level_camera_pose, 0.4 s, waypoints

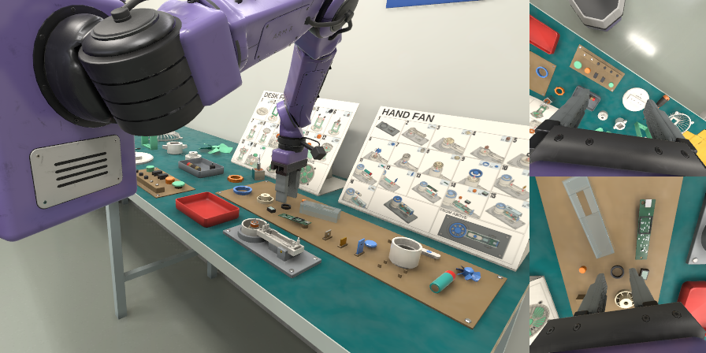R 77 306 802, 0 100 0, -61 0 -79, 40. L -406 13 969, 0 100 0, -91 0 42, 94. Base. Camera 342, 2 31 95, 100 -6 0
R519576450500600500439500421040 L398503492500600500409500542094 B500500500

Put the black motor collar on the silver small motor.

R519582451
